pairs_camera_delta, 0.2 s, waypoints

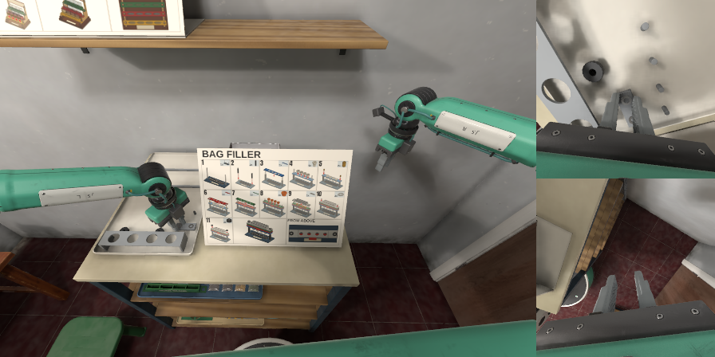R 370 -44 693, 0 69 73, 80 -43 41, 27. L -290 148 696, 0 69 72, 51 -62 59, 20. Base. Camera 627, 0 -69 -72

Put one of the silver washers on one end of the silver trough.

R: position x=+0 y=+0 z=+0 | L: position x=-1 y=+0 z=+1 rotation rx=+0.1 ry=+0.0 rz=+0.0 grip=-20 | base forward=+0 left=+0 turn_left=+0.0
